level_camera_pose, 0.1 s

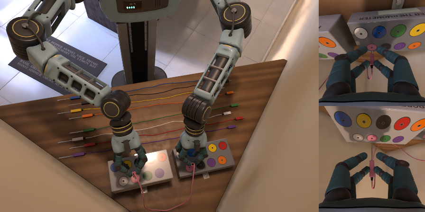R -46 745 126, 20 72 -66, 96 1 30, 18, tips 19 -17 131, 19 17 131, -19 11 129, -19 -11 130. L 151 806 172, 5 89 -46, 99 1 13, 18, tips 19 17 131, 19 -17 131, -19 -11 130, -19 11 130. Base. Camera 906, 5 91 42, 100 -5 0
R489686281520572434596501530018t500500500i500500500m500500500r500500500 L538702293505589454599501513018t500500500i500500500m500500500r500500500 B500500500

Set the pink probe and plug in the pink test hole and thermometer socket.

Rm500480489r500521489 Lt500501500m500521489r500479489
